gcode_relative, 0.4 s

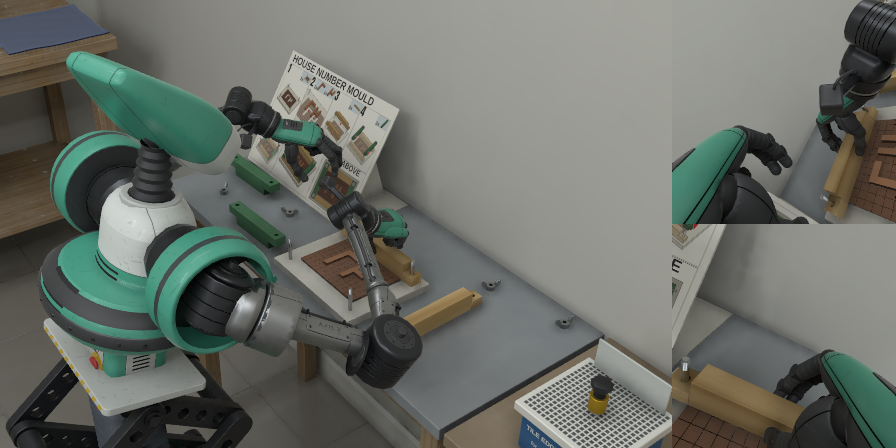R 566 -5 50, 15 25 -96, 99 -4 15, 23, tips 15 26 124, 24 64 126, 6 64 125, -10 43 56, -22 42 51. L 500 129 188, 33 -13 -94, -71 62 -33, 52, tips 15 -13 125, 24 -80 126, 7 -80 125, -10 -40 66, -21 -39 60. Base. Camera -400 -1174 1089, 49 68 -55, 81 -59 0

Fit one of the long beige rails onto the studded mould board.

T1 G91 G1 X0.3 Y0.0 Z-1.6 A0.0 B0.0 C0.0 S8.3
T1 M100 (thumb) -2.0 -18.1 6.4
T1 M100 (index) 1.6 8.2 2.8
T1 M100 (middle) 0.7 7.1 3.1
T2 G91 G1 X0.0 Y0.0 Z0.0 A0.0 B0.0 C0.0 S48.9
T2 M100 (thumb) 0.1 -3.7 -0.5
T2 M100 (index) -0.5 2.2 -0.5
T2 M100 (middle) -1.0 2.1 -0.5
